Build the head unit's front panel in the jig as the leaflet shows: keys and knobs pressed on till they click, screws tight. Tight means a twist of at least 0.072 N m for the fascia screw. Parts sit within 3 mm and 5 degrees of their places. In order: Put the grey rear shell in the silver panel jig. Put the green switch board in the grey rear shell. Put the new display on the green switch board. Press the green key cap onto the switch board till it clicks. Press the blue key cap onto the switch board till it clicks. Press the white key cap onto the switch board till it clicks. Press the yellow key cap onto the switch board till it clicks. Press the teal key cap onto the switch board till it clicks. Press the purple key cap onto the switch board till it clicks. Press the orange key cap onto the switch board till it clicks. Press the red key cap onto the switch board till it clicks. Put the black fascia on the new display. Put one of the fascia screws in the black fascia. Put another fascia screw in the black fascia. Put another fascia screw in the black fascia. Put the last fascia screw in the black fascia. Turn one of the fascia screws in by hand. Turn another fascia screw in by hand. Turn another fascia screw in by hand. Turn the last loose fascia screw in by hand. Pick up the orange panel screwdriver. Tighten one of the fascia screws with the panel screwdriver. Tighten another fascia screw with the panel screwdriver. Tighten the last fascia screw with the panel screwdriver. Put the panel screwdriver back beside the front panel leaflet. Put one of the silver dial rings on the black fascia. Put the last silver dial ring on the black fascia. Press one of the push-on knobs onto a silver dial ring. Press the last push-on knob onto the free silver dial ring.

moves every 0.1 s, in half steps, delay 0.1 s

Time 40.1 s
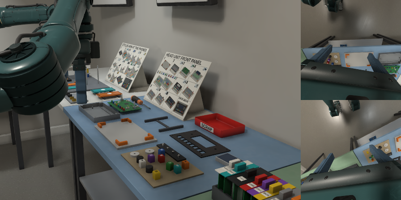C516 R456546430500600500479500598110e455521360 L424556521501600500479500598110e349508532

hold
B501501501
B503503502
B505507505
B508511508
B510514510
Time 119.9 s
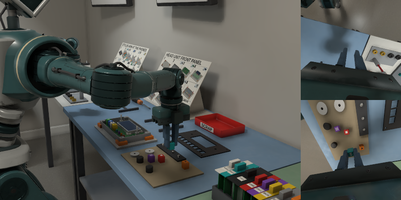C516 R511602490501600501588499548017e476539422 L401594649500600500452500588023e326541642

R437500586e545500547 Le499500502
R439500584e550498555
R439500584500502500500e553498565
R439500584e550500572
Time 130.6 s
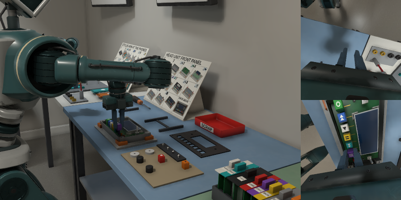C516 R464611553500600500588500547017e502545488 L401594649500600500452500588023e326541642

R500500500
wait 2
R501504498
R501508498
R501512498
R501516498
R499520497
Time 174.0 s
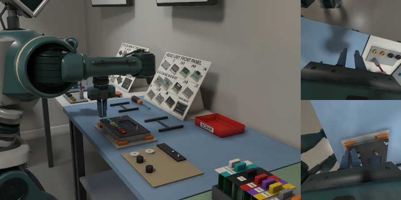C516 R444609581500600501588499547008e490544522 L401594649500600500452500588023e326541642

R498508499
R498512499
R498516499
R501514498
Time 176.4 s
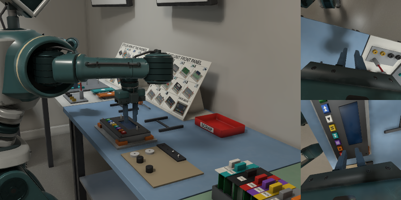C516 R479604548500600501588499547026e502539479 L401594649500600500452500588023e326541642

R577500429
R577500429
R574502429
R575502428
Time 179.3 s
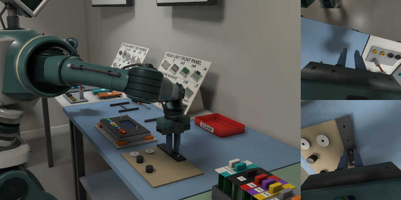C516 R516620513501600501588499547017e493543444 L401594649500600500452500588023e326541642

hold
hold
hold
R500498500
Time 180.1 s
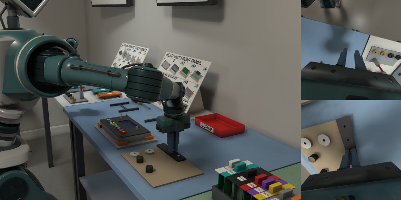C516 R516617513501600501588499547008e493542443 L401594649500600500452500588023e326541642

R494434508
R487434520
R469456546e517484528
R452480571e529488553
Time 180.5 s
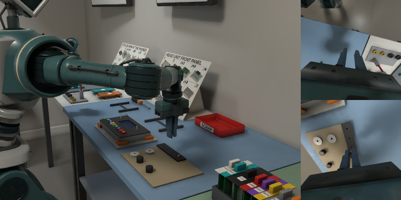C516 R514604516501600501588499547008e493540442 L401594649500600500452500588023e326541642

R445494586e528492569
R440500590e528494579
R440500590e526498587
R442502586
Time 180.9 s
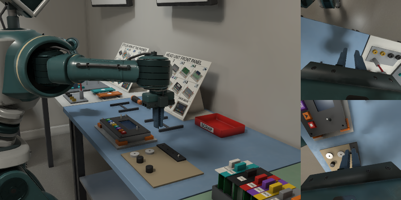C516 R502603534501600500588499547008e499537457 L401594649500600500452500588023e326541642

R453516570
R468528548
R484532523
R497524508
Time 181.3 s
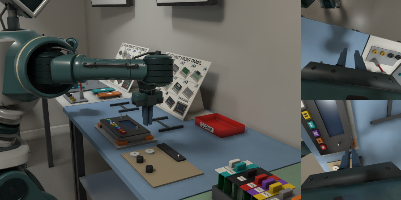C516 R493607547500600501588499547008e502539472 L401594649500600500452500588023e326541642

R500514500
R500506500
hold
hold
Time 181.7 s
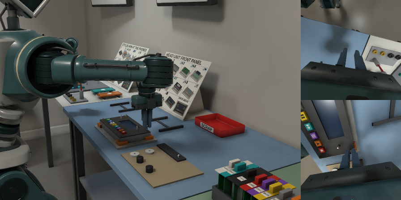C516 R493609548500600501588499547008e502541473 L401594649500600500452500588023e326541642

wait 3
R501504498
R501508498
R501514498
R501516498
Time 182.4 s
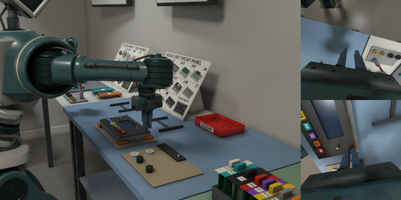C516 R493610548501600501588499547008e502541473 L401594649500600500452500588023e326541642

R501514498
R500510500
hold
hold
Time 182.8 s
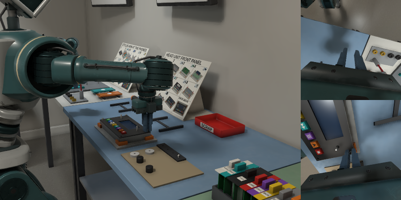C516 R493613547500600501588499547008e502542473 L401594649500600500452500588023e326541642

R500502500500500500514
R500502500500500500506
hold
hold
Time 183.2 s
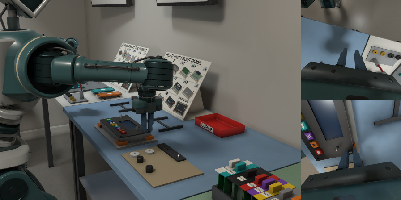C516 R493613547500600501588499547014e502542473 L401594649500600500452500588023e326541642

R500498500
R500492500
R501482498500500500512
R504468493
R511458483
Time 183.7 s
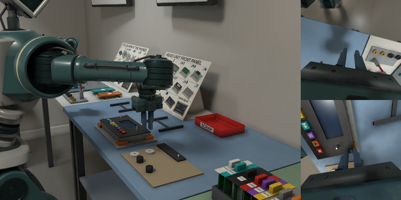C516 R493610547500600501588499547020e502542473 L401594649500600500452500588023e326541642

R525468459
R541482436
R551494421e484494419
R553498418e478494418
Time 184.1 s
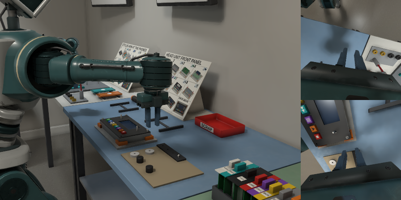C516 R500605537500600501588499547026e501539463 L401594649500600500453500588023e326541642

R554500416e473498422
R555500414e471502428
R556500413e468502433
R553502418e470502444
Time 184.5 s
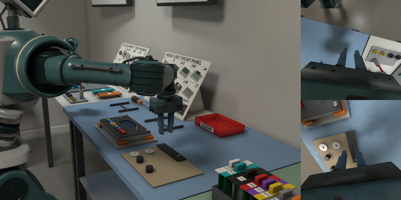C516 R512604519500600501588499547026e495539447 L401594649500600500452500588023e326541642

R543512433e476502457
R534524450e485502473
R519540472
R507548490
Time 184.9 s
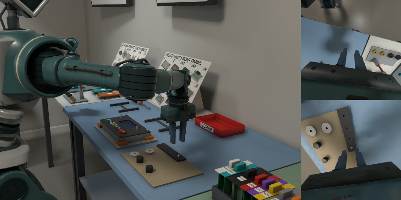C516 R520608505500600501588499547026e489539437 L401594649500600500452500588023e326541642

R501542498
R500528500
R500514500
hold
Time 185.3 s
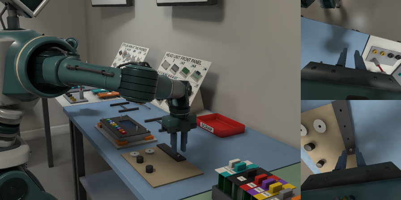C516 R521616505500600501588499547026e490541438 L401594649500600500452500588023e326541642

hold
R499500502
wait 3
R500504500500500500491
R500508500
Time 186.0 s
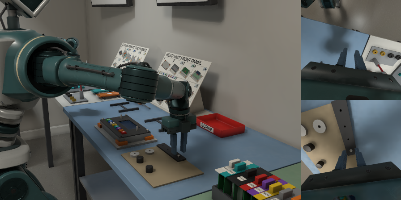C516 R521616505501600501588499547026e490541438 L401594649500600500452500588023e326541642

R500514500
R500516500
R500514500
R500510500
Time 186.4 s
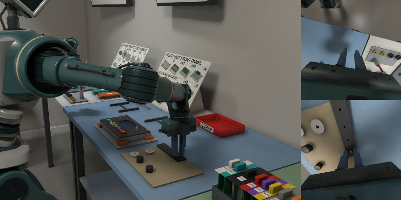C516 R521619505501600501588499547017e490542439 L401594649500600500452500588023e326541642

hold
hold
R500500500501500498483
hold
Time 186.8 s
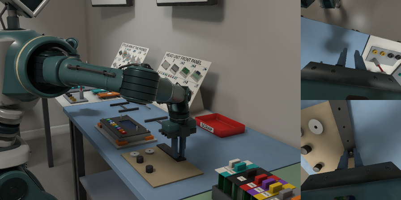C516 R521620505500600501588499547017e491542439 L401594649500600500452500588023e326541642

hold
hold
hold
R500494500
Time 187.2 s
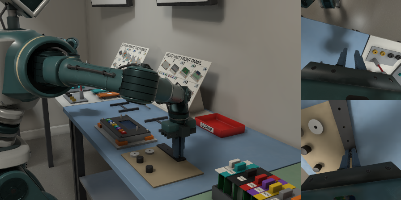C516 R521620505501600501588498547008e490542439 L401594649500600500452500588023e326541642

R500486500
R500466500
R499448502
R495436504
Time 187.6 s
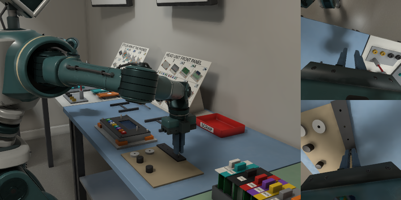C516 R521615505501600501588498547008e490541438 L401594649500600500452500588023e326541642

R487436508
R461454522499500502500
R437476537
R421490546
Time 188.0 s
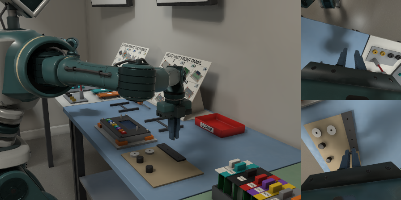C516 R515603508501600501588499547008e489539437 L401594649500600500452500588023e326541642

R413498550e518494527
R409500552e523494534
R409500552e526498544
R410502551e526500554
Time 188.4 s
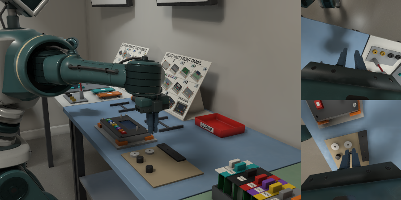C516 R496603519501600501588499547008e493538442 L401594649500600500452500588023e326541642

R410500551e525500563
R409500552e527498574
R414504548
R435516536
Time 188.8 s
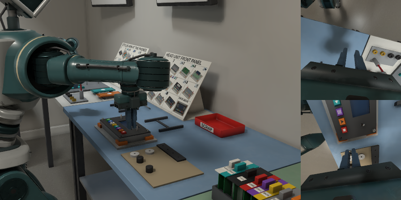C516 R477603530501600501588499547008e499538456 L401594649500600500452500588023e326541642

R456528523
R479530513
R494524506
R500514500
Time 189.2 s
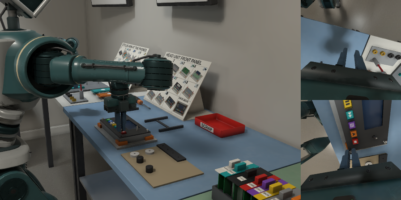C516 R469608535501600501588499547008e501541467 L401594649500600500452500588023e326541642

R501506498
hold
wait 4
R500504500
R500508500
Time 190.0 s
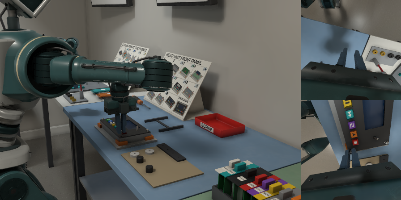C516 R469610534501600501588499547008e501542467 L401594649500600500452500588023e326541642

R500514500
R500516500
R499514502
R500514500
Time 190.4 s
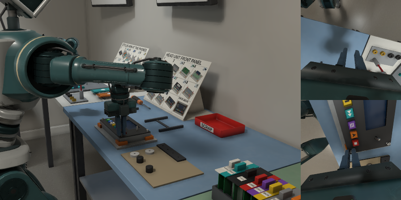C516 R469612534501600501588499547008e501543467 L401594649500600500452500588023e326541642

R500514500
hold
hold
hold
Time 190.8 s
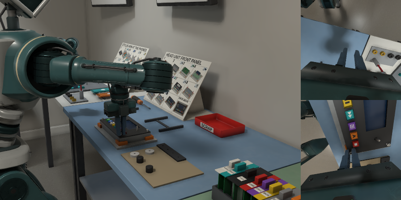C516 R469612535501600502588499547008e501543468 L401594649500600500452500588023e326541642

R502508497
R502504497
R502498497
R504496498
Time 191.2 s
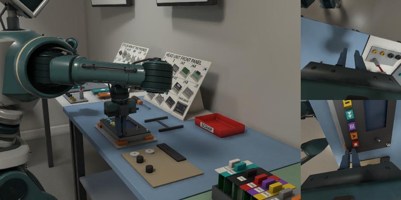C516 R469612535500600502588499547008e501543467 L401594649500600500452500588023e326542642

R503502499
R502508501
R500510500
R500512500
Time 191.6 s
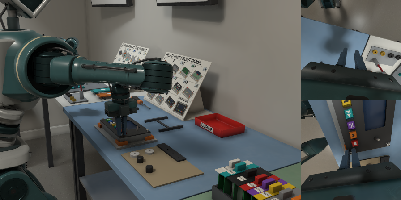C516 R469612535501600501588499547008e501543467 L401594649500600500452500588023e326541642

hold
hold
hold
R501506498
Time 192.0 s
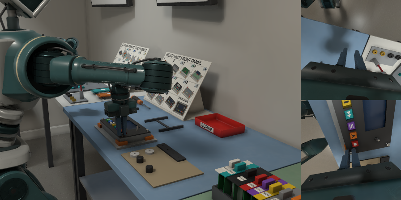C516 R469612535501600501588499547008e501543467 L401594649500600500452500588023e326541642

R501502498
R499498497
R497496498
R497500498
